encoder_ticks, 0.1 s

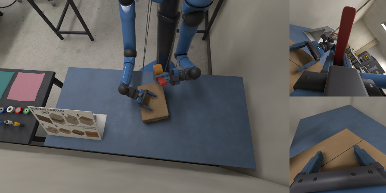R joints -24 29 78 57 -87 111, 518 186 122, -16 84 -51, 98 19 0, 94. L joints 34 -9 139 88 -87 -10, 420 179 294, 61 -79 0, -61 -47 64, 26. Torso joints 619. Base. Camera 782 330 1067, -28 -21 -94, -47 88 -6
1772,2374,2932,2694,1053,3309,94,2440,1947,3627,3047,1053,1932,26,619,0,0,2048

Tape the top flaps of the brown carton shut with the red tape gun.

1770,2374,2922,2683,1055,3305,94,2384,1920,3641,3018,1094,1908,0,618,0,0,2048
